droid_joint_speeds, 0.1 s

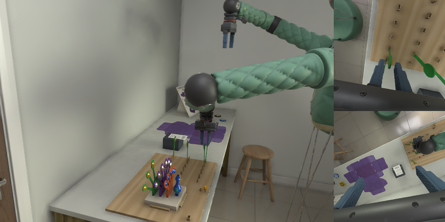R joints 115 42 -90 116 -67 96 -105, 633 -109 663, 0 0 -100, 0 100 0, 110. L joints 79 39 -106 112 73 -72 -2, 650 105 155, -2 0 -100, 98 19 -2, 22. Torso joints 859. Camera 198 1366 688, 46 -84 -26, -87 -49 3

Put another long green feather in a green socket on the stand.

[0.00, 0.00, 0.00, 0.00, 0.00, 0.00, 0.00, 0.00, 0.00, 0.00, 0.00, 0.00, 0.00, 0.00, 0.00, 1.00, 0.000]
